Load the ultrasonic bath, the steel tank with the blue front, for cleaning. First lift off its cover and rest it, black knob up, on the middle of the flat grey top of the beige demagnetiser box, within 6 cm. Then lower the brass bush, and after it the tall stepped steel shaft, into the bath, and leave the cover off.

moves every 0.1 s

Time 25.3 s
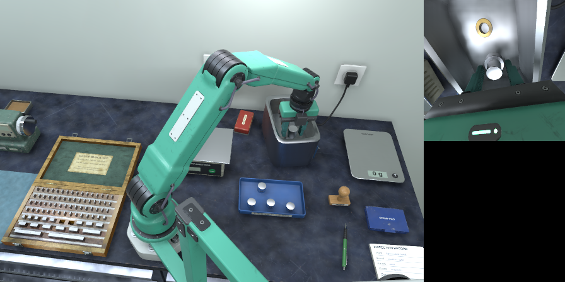C550 R567709435500600500600500510047

hold
R500489500
R500476500500500500503
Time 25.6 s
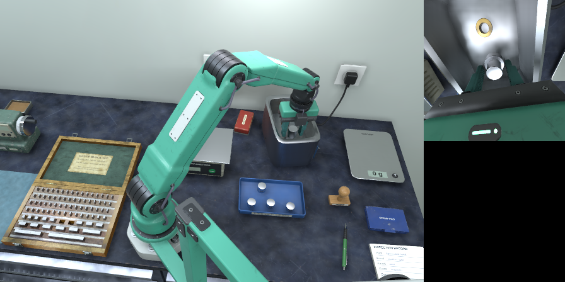C550 R567709435500600500600500510047

R499457499
R495443496500500500517
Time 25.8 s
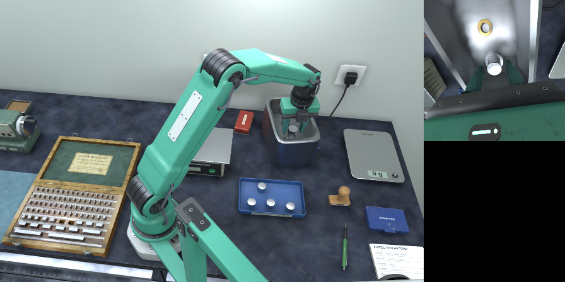C550 R567704435500600500600500510050

R485437489
R473439480500500500513
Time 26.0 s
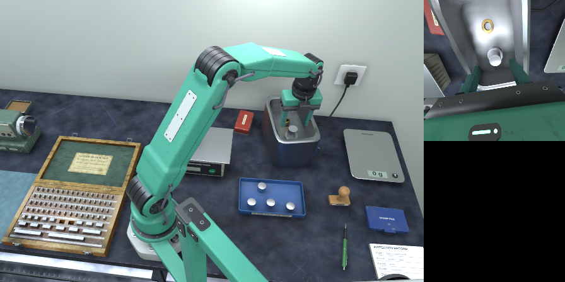C550 R566694434500600500600500510064

R462448472
R456459467500500500504
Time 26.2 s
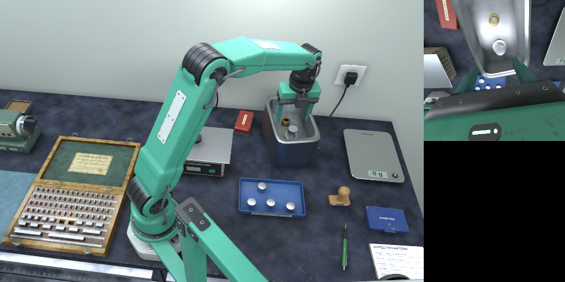C550 R561685431501600500600499510077

R460471470
R468481476
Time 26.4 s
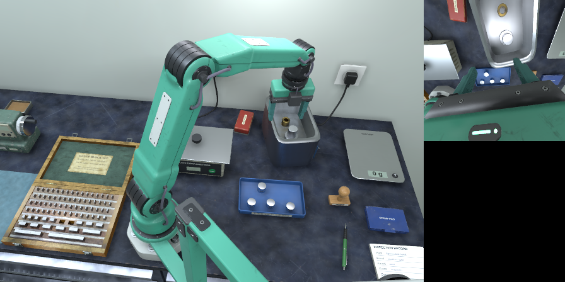C550 R554680425501600501600499510081

R481489485
R490495493499500501500
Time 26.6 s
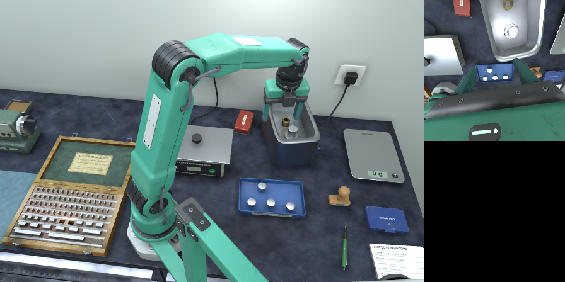C550 R550678422501600501600499510081

hold
hold
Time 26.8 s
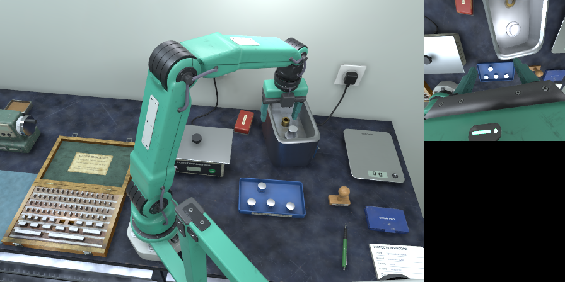C550 R549677422500600500600500510081

hold
hold
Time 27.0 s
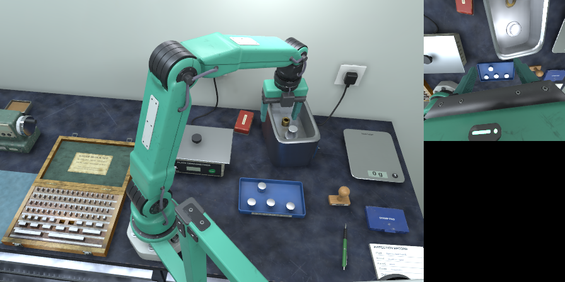C550 R549677422500600500600500510081

hold
hold
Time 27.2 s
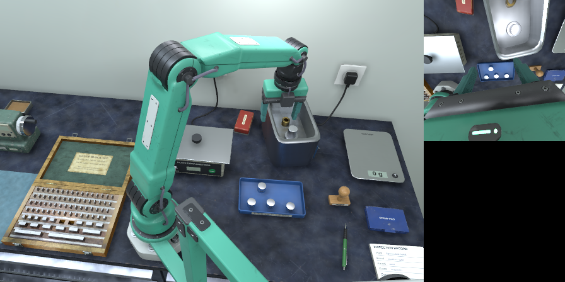C550 R549677422500600500600500510081

hold
hold
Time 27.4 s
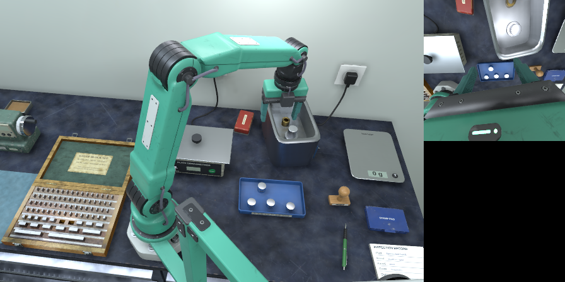C550 R549677422500600500600500510081

hold
hold
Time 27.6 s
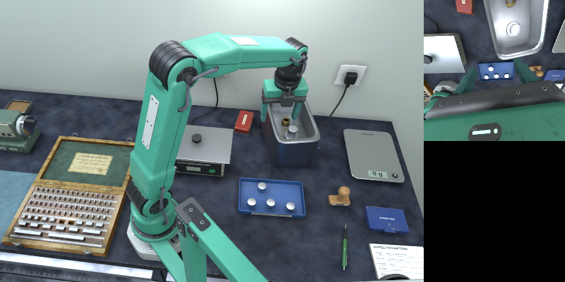C550 R549677422500600500600500510081

done
